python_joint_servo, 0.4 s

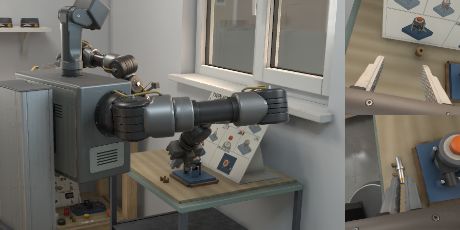R joints 96 37 -107 132 -38 -16 -78, 425 -58 88, 16 62 -77, 97 -26 0, 9. L joints 108 38 -103 123 -64 -25 -26, 576 179 168, 61 -21 -76, -32 -95 0, 60. Torso joints 751. Base. Camera -767 -1285 631, 68 71 -21, 73 -69 2
right.servo_j([1.684, 0.644, -1.865, 2.311, -0.659, -0.275, -1.366])
right.gripper.move(0.009)
left.servo_j([1.894, 0.657, -1.796, 2.149, -1.117, -0.442, -0.456])
left.gripper.move(0.060)
torso.move(0.751)
base.move(0.000, 0.000, 0.000)

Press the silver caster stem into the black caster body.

right.servo_j([1.721, 0.852, -1.862, 2.255, -0.674, -0.071, -1.535])
right.gripper.move(0.000)
left.servo_j([1.892, 0.658, -1.796, 2.147, -1.116, -0.442, -0.459])
